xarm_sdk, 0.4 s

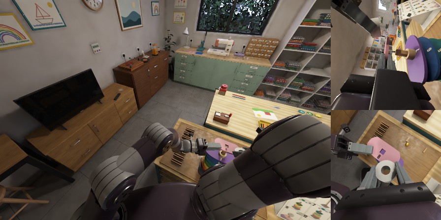R 209 -410 421, 49 9 -87, 17 -99 -1, 51. L 278 -346 367, -15 -99 -1, 0 1 -100, 8. Base. Camera 22 -16 936, 72 -10 -69, -14 -99 0
right.set_servo_cartesian([209.2, -409.7, 420.9, -179.5, -29.9, 9.5])
right.set_gripper_position(462)
left.set_servo_cartesian([278.2, -345.5, 366.5, -90.5, -0.4, 171.3])
left.set_gripper_position(73)
base.move(0.0, 0.0, 0.0)

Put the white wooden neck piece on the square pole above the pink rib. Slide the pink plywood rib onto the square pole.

right.set_servo_cartesian([209.3, -409.1, 421.1, -179.6, -29.9, 9.5])
right.set_gripper_position(373)
left.set_servo_cartesian([273.4, -352.4, 366.5, -90.5, -0.4, 171.4])
left.set_gripper_position(0)
base.move(0.1, 0.0, 0.0)
